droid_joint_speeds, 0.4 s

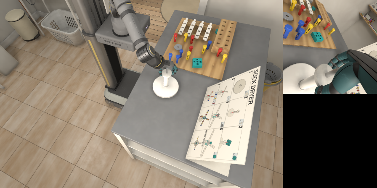R joints 59 36 17 85 32 59 -99, 453 -267 990, 0 -1 -100, 80 60 0, 48, tips 13 8 105, 18 69 105, 3 67 105. Torso joints 587. Base. Camera 595 -787 1717, -26 43 -87, 91 40 -7

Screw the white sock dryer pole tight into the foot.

[0.00, -0.04, -0.01, 0.06, 0.04, -0.08, 0.05, 0.62, 0.003, 0.035, -0.005, 0.000, -0.031, 0.000, 0.001, -0.006, -0.002, 0.000, 0.000, 0.000, 0.000]
